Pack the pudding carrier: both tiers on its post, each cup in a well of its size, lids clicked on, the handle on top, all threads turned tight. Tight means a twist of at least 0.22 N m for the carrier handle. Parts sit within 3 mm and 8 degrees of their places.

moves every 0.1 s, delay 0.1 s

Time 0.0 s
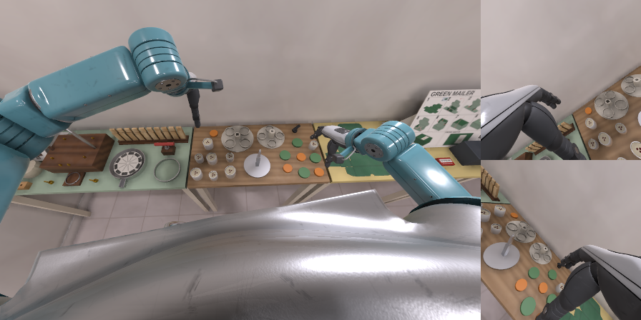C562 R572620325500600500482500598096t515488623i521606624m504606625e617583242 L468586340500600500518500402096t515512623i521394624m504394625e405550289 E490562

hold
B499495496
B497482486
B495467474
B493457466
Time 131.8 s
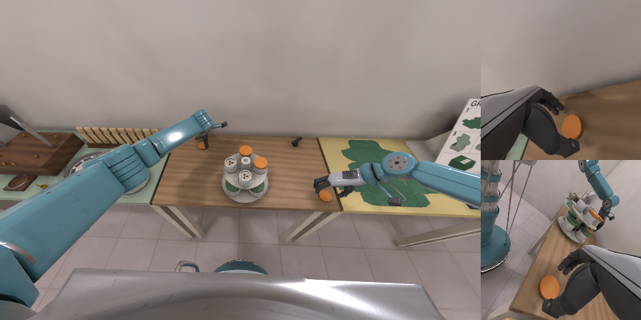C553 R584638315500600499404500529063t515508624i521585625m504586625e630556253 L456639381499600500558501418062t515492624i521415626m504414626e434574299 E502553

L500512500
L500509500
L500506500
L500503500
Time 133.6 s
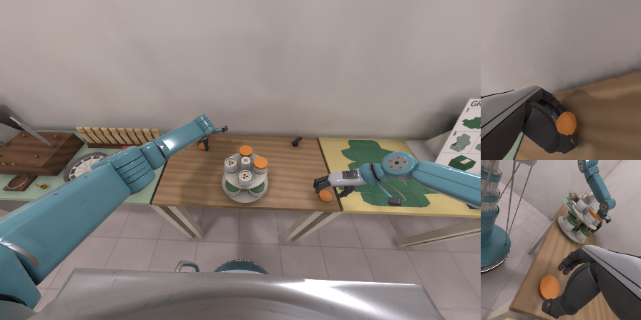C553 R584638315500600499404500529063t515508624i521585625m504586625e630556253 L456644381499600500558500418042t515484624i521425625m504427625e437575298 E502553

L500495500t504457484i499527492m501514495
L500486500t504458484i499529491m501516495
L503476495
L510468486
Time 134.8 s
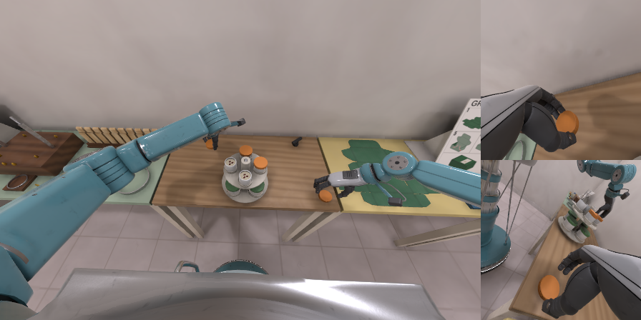C553 R584638315500600499404500529063t515508624i521585625m504586625e630555254 L473615357500600501558501418039t515481624i521426625m504428625e426574297 E502553

L529471464e509478513
L529471464e507449525
L525479466e509445523
L522492468e514462514
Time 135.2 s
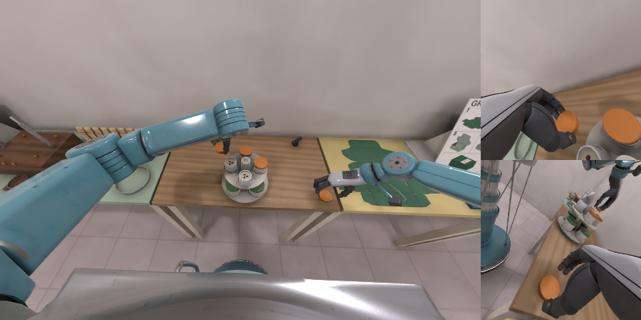C553 R584638315500600499404500529063t515508624i521585625m504586625e630555254 L485603341500600501558501418039t515481624i521426625m504428625e430564303 E502553

L517503476e514480507
L509508488e508491503
L503509497e502496501
L500508500e500496501
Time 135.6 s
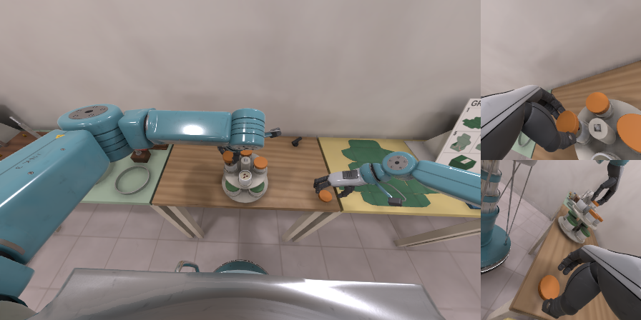C553 R584638315500600499404500529063t515508624i521585625m504586625e630555254 L492603331499600501558501418039t515481624i521426625m504428625e435553307 E502553

L500506500e500495501
L500503500e500494501
Le500495501
hold
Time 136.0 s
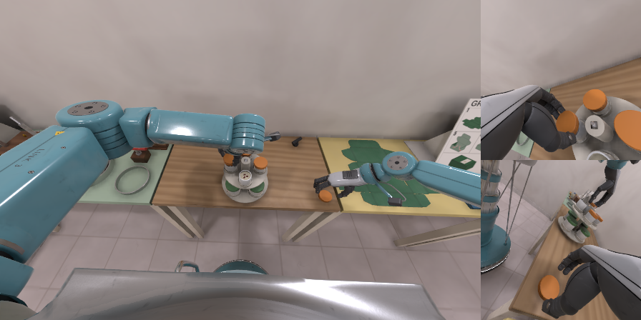C553 R584638315500600499404500529063t515508624i521585625m504586625e630555254 L492605331499600500558500418039t515481624i521426625m504428625e435552307 E502553

hold
hold
R500504500501500500500 L500503500
R500509500 L499506500e500496501
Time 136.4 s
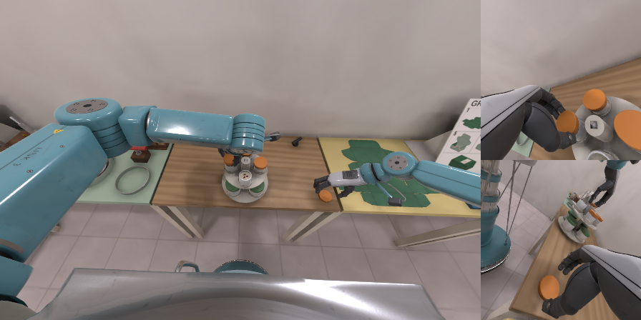C553 R584638315500600500404500529063t515508624i521585625m504586625e630555254 L492605331499600500558500418039t515481624i521426625m504428625e435551307 E502553

R500512500 L499507500e500494501
R500512500 L500506500e500495501
R500509500 L500506500e501499500
R500506500 L500506500
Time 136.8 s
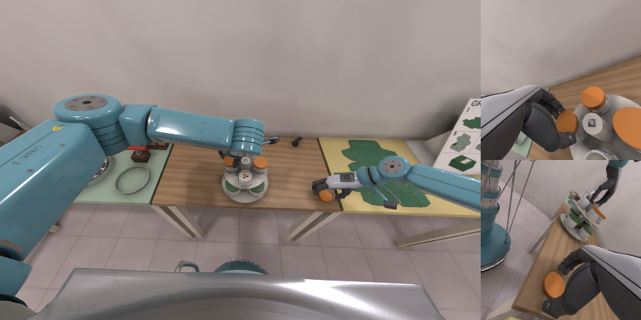C553 R584643315500600500404500529063t515508624i521585625m504586625e629557255 L492608331499600500558500418039t515481624i521426625m504428625e435550308 E502553

L500504500
R500501500 L500503500
L500502500
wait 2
L500501500t502477495i500515497m500508498
L500500500t501500500i500501500m500501500
Lt500501500i500499500m500499500
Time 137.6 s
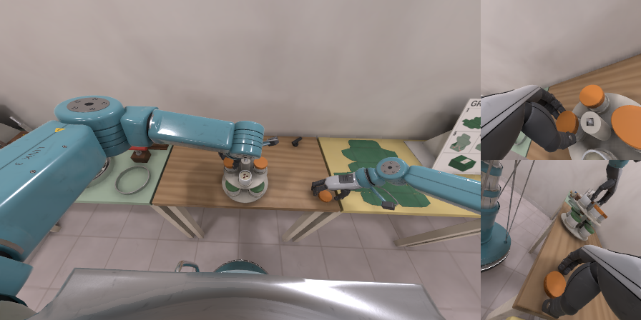C553 R584644315500600500404500529063t515508624i521585625m504586625e629558255 L492609332499600500558500418040t515481624i521426625m504427625e435550308 E502553

L500499500t500501500i499498500m500498500
L500494500t500501500i500498500m500498500e500493501
L501490500t500501500i500498500m500497500e500488502
L501491500t500507499i500492500m500493500e501487502
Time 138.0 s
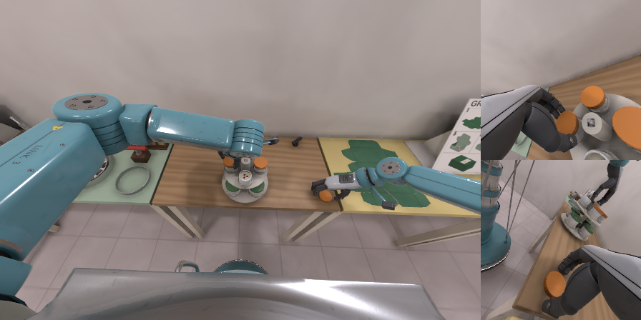C553 R584644315500600500404500529063t515508624i521585625m504586625e629558255 L492608331499600500558500418045t515484625i521423625m504425625e435549308 E502553

L502495501t500505500i500493500m500494500e502490502
Lt500503500i500496500e501494501
Lt500499500i500501500m500499500
L500499500i500503500
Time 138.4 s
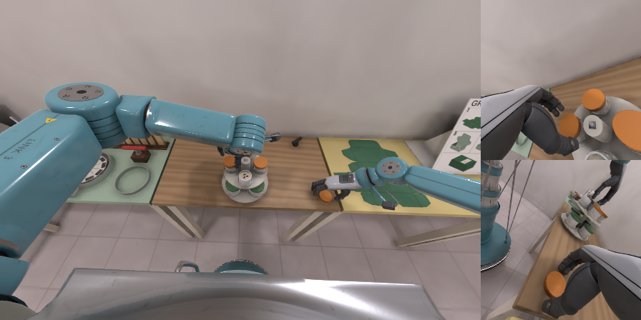C553 R584644315500600500404500529063t515508624i521585625m504586625e629558255 L493606332500600500558500418056t515489624i521417625m504419625e436545308 E502553

hold
Rt500503500i500496500m500497500 Lt500497500i500502500m500503500
Rt500506500i500494500m500495500 Lt500491500i500507500m500509500
Rm500495500 Lt500488500i500512500m500512500
Rt500505500i500495500m500495500 Lt500489500i500512500m500512500
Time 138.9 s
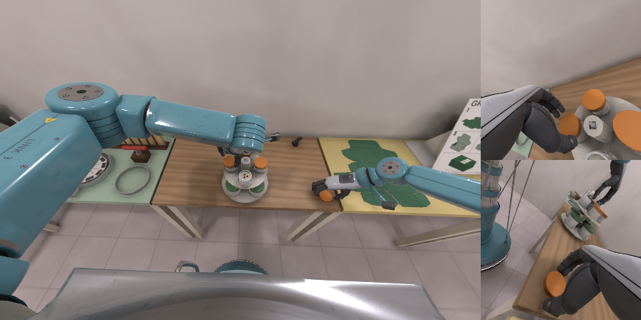C553 R584644315500600500404500529055t515511624i521581625m504582625e629558255 L493606332499600500558500418044t515483624i521423625m504424626e436545308 E502553

Rt500504500i500495500m500495500 Lt500491500i500507500m500506500
Rt500504500i500495500m500495500 Lt500498500i500505500m500504500
Rt500504500i500496500m500495500 Lt500497500
Rt500499500i500499500m500495500
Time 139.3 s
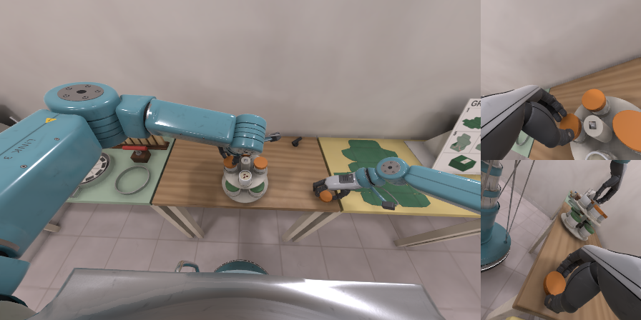C553 R584644315500600500404500529046t515516624i521576625m505577625e629558255 L493606332499600500558500418026t515474624i521433625m504433626e436545308 E502553

Ri500501500m500495500 Lt501489497i500507498m500505498
Rt500501500i500499500m499500500 Lt500499500i500501500m500501500
Rt501519497i500489498m500496498
Rt503535491i500479495m500491497 Li500497501m500498501
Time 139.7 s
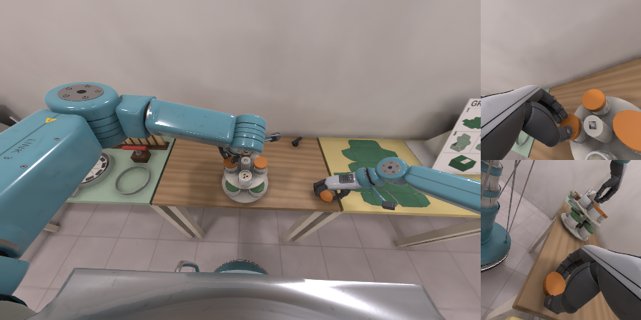C553 R584644315500600500404500529045t515515624i521575625m504574626e629558255 L493606332499600500558500418017t516469623i521437625m504436625e436545308 E502553

Rt504544484i499473491m501486495
Rt504541485i499472491 L500502500500500499500
Rt504542484i499470490m500484495 L500504500
L500507499
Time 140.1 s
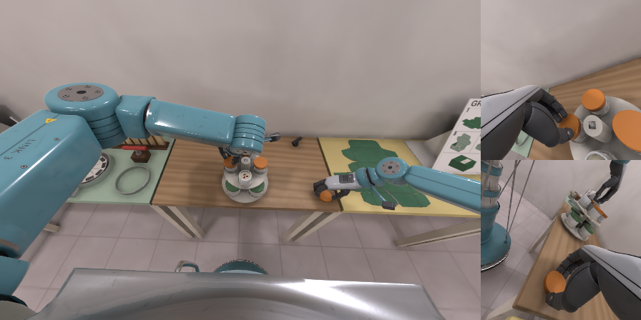C553 R584644315500600500404500529039t515519624i522574625m504573625e629558255 L493606332500600500558500418022t515472624i521435625m504435625e436545308 E502553

L501509499
L501511498
Rt505536488i496475492m502488496 L501513498
R500501501t505530491i496478494m502490497
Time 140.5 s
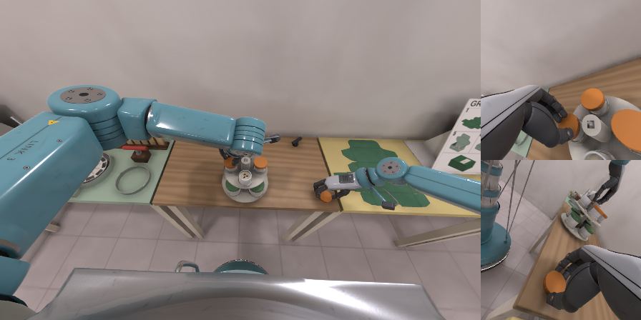C553 R584644316500600500404500529038t513520624i524574625m503572625e629558255 L493607332500600501558501419022t515472624i521435625m504435625e436546309 E502553

hold
Li500499501
Lt501500501
hold
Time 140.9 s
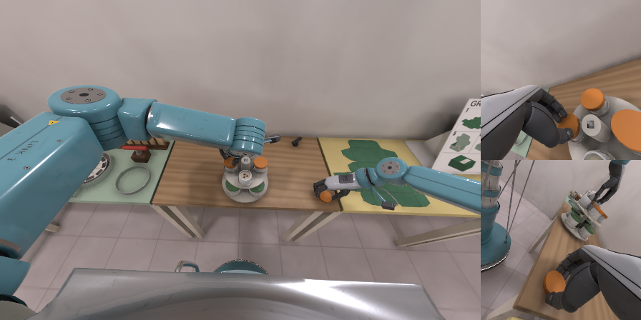C553 R584644316500600500404500529039t516519624i522574625m504572625e629558256 L493607332501600501558501419021t514471624i521435625m504435625e436546309 E502553

hold
Lm501499500
R501501502 Li501499500
hold
Lt502502500
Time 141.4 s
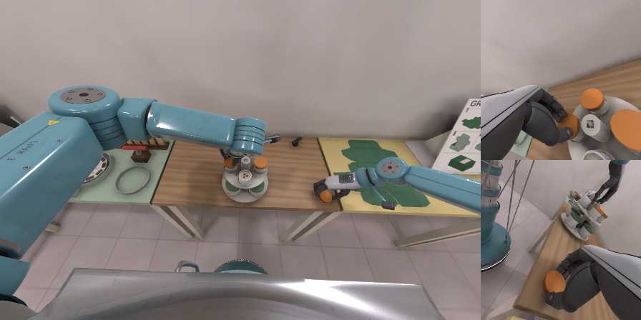C553 R584644316500600500404500529039t516519624i522574625m504572625e629558256 L493607332501600501558500419021t515470624i521435625m505435625e436546309 E502553

Lm499500500
Lt502503501m499500501
R500495501500499500500 L500508500t502509501i500493500m499493501
R499486501 L499501501t502517501i500486501m499486501
R492476502500499500500 L497493501t502523500i500481500m499480500
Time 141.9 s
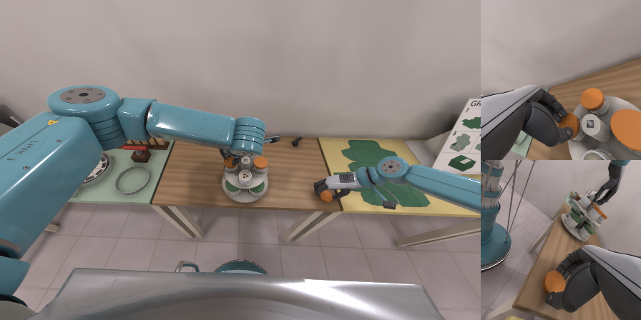C553 R584642316500600500404500528039t516519624i522574625m504572625e629558255 L493607332501600500558500418023t515471624i521433625m504433625e436546308 E502553

R480468502500497500500 L495485501500501500500t500517499i500483499m500483499e495486501
R467467501500496500500 L486487503500503500500t499504499i500496499m500495499e486478500
R458471501500496500500 L470497507500504500500t498497500i500503500m501503500e471482497
R452475501500496500500 L458506509500504500500t499495501e459492493
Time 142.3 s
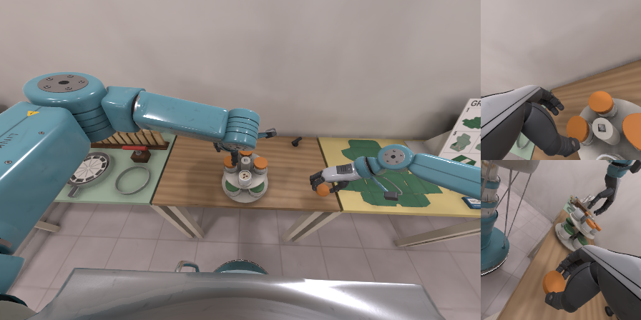C553 R573629316500600501403500525039t516519624i522574625m504572625e630553255 L488603333500600500555500417059t516490624i521416625m504416625e432541309 E502553

R451476502500496501500 L453510510500505500500m500504501e454498489
R451475502500496501500 L452510510500506500500t500498500m500502500e453499485
R452476502500496500500 L452510510500505500500i500501500e453503481
R452476502500496500500 L451510511500505500500e455505478
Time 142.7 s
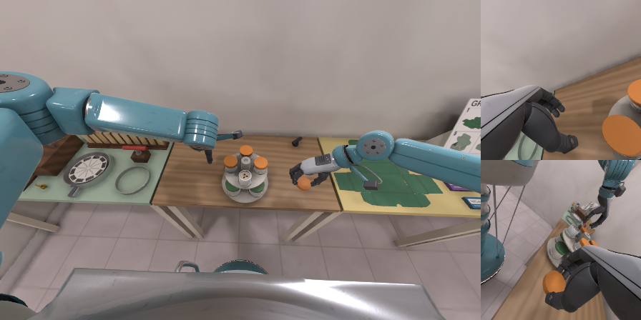C553 R553619317500600501402500519039t516519624i522574625m504572625e626553264 L468606337500600500549500413050t515486625i521420625m504421625e414539304 E502553

R451476502500496501500 L451511511500505500500e456503475
R451476501499495501500 L453510510500505500500e463501475
R452475501500495501500 L457509509500505501500e468498476
R452476502500496500500 L467508507500504501500e477500481
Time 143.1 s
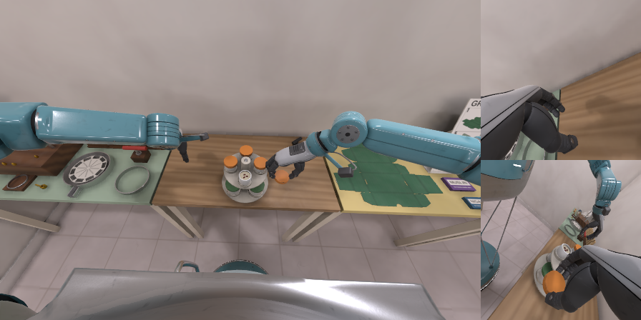C553 R532608317499600500401499512039t516519624i522574625m504572625e617552277 L448611341500600500542500409050t515485624i521421625m504421625e395540294 E502553

R452476502500496500500 L482507504500502500500
R454483502500496501500 L492506502
R458495501500496501500 L496505501500501500500
R469505501 L497503500
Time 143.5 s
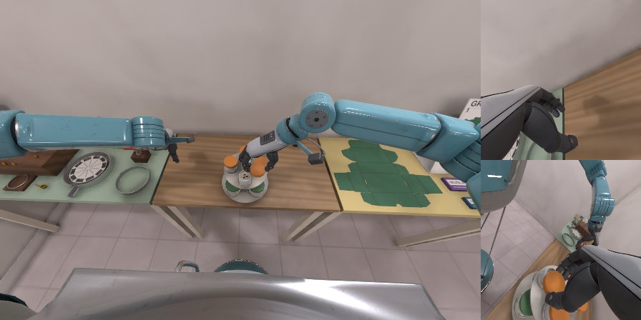C553 R512600318499600500400499506039t516519624i522574625m504572625e604550290 L441614343500600500539500408050t515485624i521421625m504421625e389541288 E502553

R484510501501498500500e487503507 L498502500
R496511500t502531491e496502502
R500508500
R500506500
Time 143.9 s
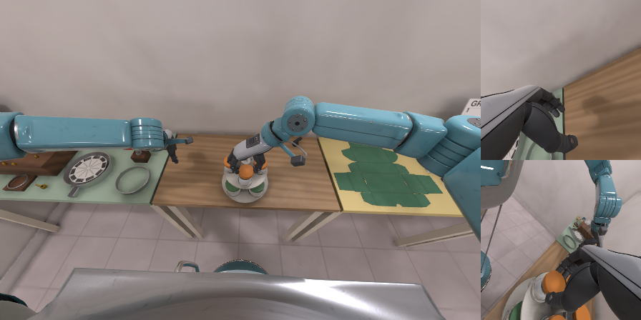C553 R505604318499600501400499504039t516519624i522574625m504572625e596551294 L440614343500600500539500408050t515485624i521421625m504421625e388541288 E502553

hold
R500502500
hold
hold
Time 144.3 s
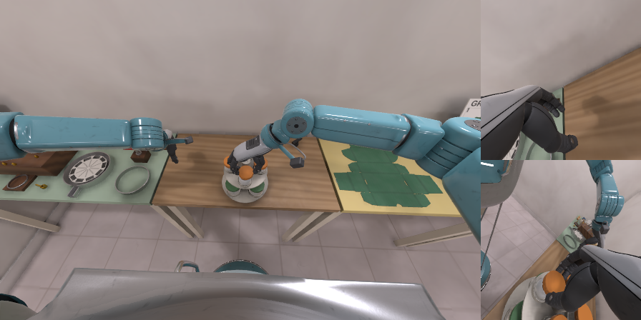C553 R505605318499600501400499504039t516519624i522574625m504572625e596552294 L440614343500600500539500408050t515485624i521421625m504421625e388541288 E502553

hold
hold
hold
R500500499
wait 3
R500503500499500500500
R500506500498500500500
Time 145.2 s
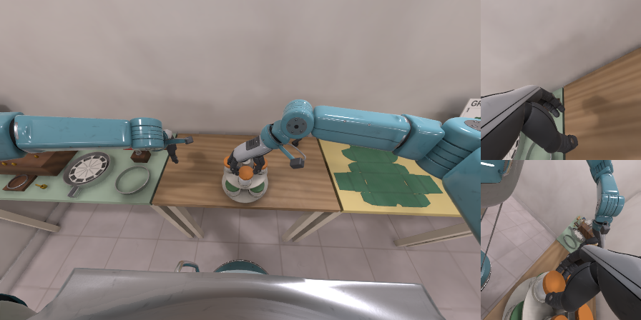C553 R505605318499600501400499504039t516519624i522574625m504572625e596552294 L440614343500600500539500408050t515485624i521421625m504421625e388541288 E502553

R499507500
R500506501
R500505501
R500505500
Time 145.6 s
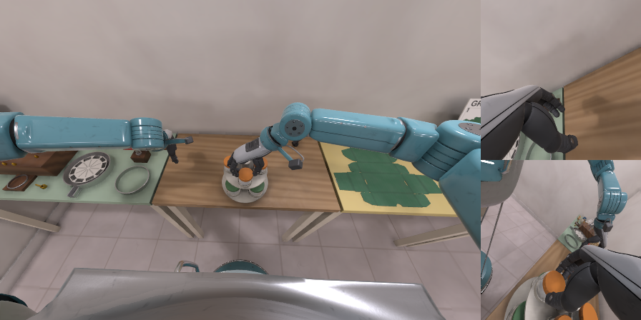C553 R505607318499600499400499503039t516519624i522574625m504572625e596554294 L440614343500600500539500408050t515485624i521421625m504421625e388541288 E502553

R500506500500500499500t502535489i498475493m501489497
R500506500t503539486i498472491m501488496
Rt504543483i498470490m501486496
hold
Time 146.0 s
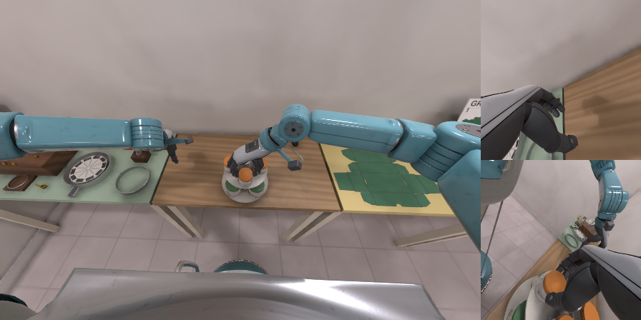C553 R505608318499600499400499503039t515519624i522574625m504572625e596554294 L440614343500600500539500408050t515485624i521421625m504421625e388541288 E502553

R501504500
hold
R500503500
R500498500
R501493500
R500491500500500500500
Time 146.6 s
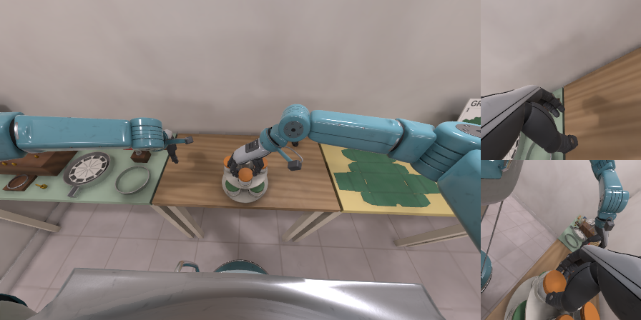C553 R505608318499600499400499503039t515519624i522574625m504572625e596554294 L440614343500600500539500408050t515485624i521421625m504421625e388541288 E502553

R500492499501500500500t504536488i497474492m501489497 L500500500
R501495499t503530491i497477494m502491498
R501497500501500500500i498478494
hold
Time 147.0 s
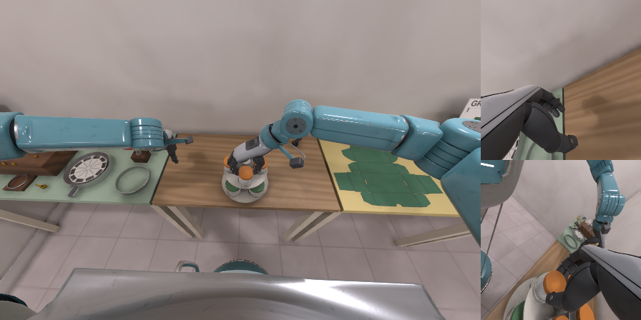C553 R505605318500600500400500504039t515519624i520574625m504572625e596552294 L440614343500600500539500408050t515485624i521421625m504421625e388541288 E502553

hold
hold
R499505501497500498500
R498509502496500496500
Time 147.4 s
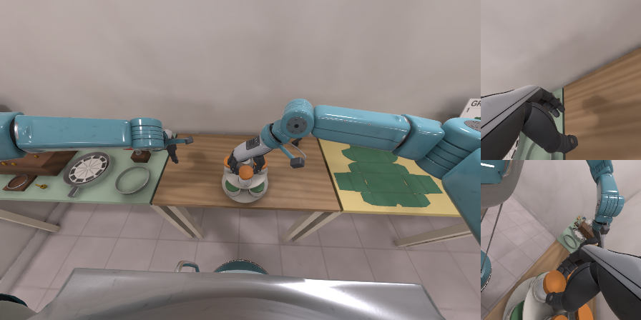C553 R505605318500600500400500504040t515519624i521574625m505573626e596552294 L440614343500600500539500408050t515485624i521421625m504421625e388541288 E502553

R498509501497500496500
R499507500
R500506500
R500506500
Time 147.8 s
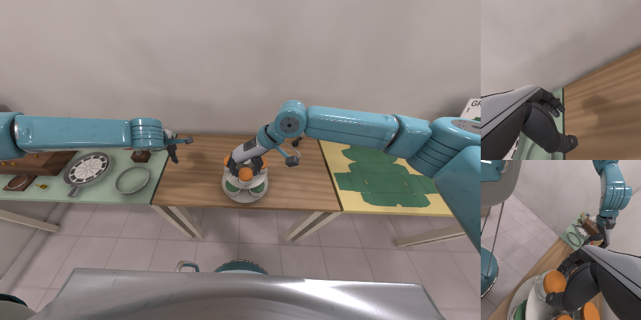C553 R505608318504600496400504504040t515519624i521574625m505573626e593553295 L440614343500600500539500408050t515485624i521421625m504421625e388541288 E502553

R500504500
R500503500
hold
Rt504533490i499476493m500489497
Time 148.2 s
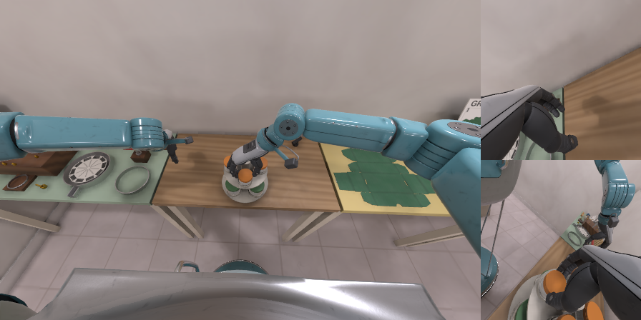C553 R505610318504600497400504503039t515519624i521574625m505573626e593554295 L440614343500600500539500408050t515485624i521421625m504421625e388541288 E502553

Rt504537488i499473492m500488496
Rt505540485i499471490m500486495
Rt503533490i499477494m501489497
R500501500t501512498i499492498m501496499
R500500500t500499500i500501500m500501500
Rt500499500i500502500m500502500
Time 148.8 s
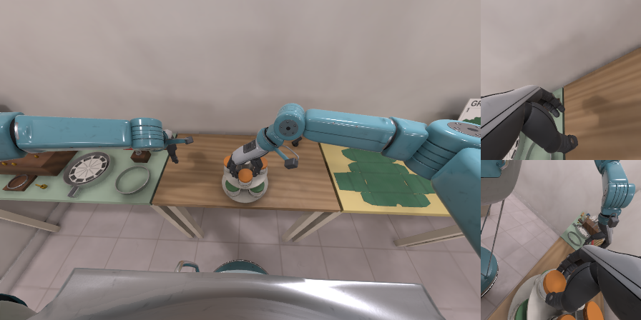C553 R505610318504600497400504504040t515518624i521574625m505573625e593554295 L440614343500600500539500408050t515485624i521421625m504421625e388541288 E502553

R500499500t500499500i500502500m500502500
R500494500501499501500t500499500i500502500m500502500
R500489499502499503500t500495500i500505500m500506500
R501490498502499503500t500494500i500506500m500507500
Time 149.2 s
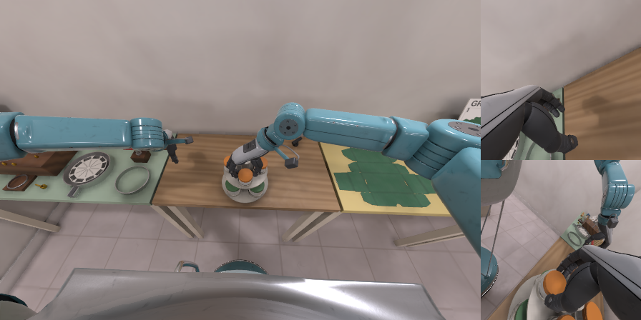C553 R505609318504600497400504503045t515516624i521577625m504575625e593554295 L440614343500600500539500408050t515485624i521421625m504421625e388541288 E502553

R501494498502499503500t500496500m500505500
Rt500499500i500501500
Rt500501500i500499500
hold
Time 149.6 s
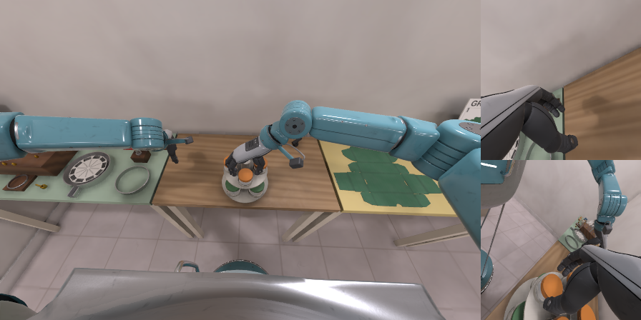C553 R505606318500600500400500502056t515511624i521582625m504581625e596553294 L440614343500600500539500408050t515485624i521421625m504421625e388541288 E502553

hold
Rt500506500i500495500m500494500
Rt500512500i500489500m500489500
Rt500512500i500488500m500488500
Rt500511500i500488500m500489500
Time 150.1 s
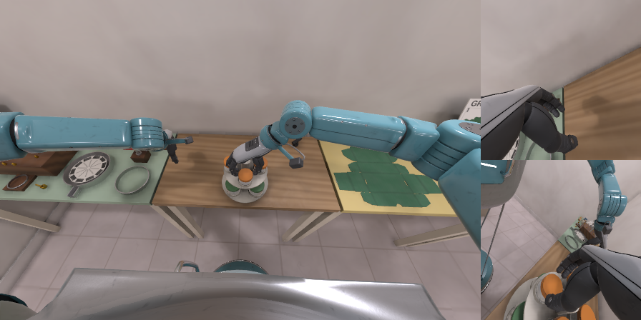C553 R505606318499600500400499502040t515519624i521574625m504574626e596553294 L440614343500600500539500408050t515485624i521421625m504421625e388541288 E502553

Rt500503500i500495500m500494500
Rt500503500i500496500
hold
Rt501510497i499493498m500496498
Rt500501500i500499500m500499500
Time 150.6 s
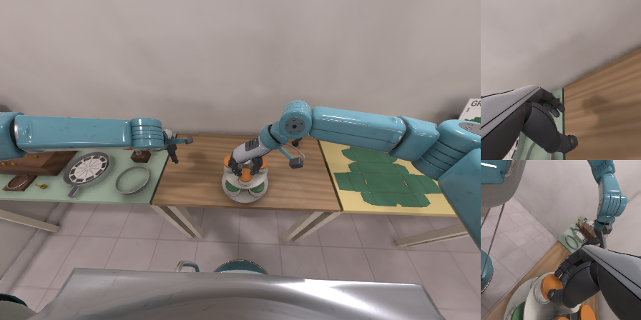C553 R505606318499600500400499502025t515526624i521566625m504566626e596553294 L440614343500600500539500408050t515485624i521421625m504421625e388541288 E502553

Rt501508498i500495499m500497499
R500501500t500497501i500503501m500502501
R500503500
R500506500501499499500
